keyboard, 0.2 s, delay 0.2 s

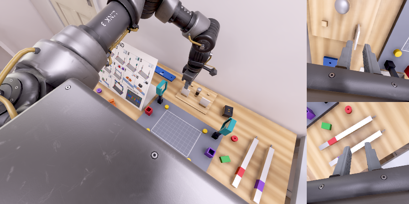R 515 449 35, -25 88 41, 86 0 52, 28. L 185 543 431, 0 100 0, -61 0 -79, 22. Base. Camera 632, 0 86 51, 100 0 0

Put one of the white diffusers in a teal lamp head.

L> f8 w1
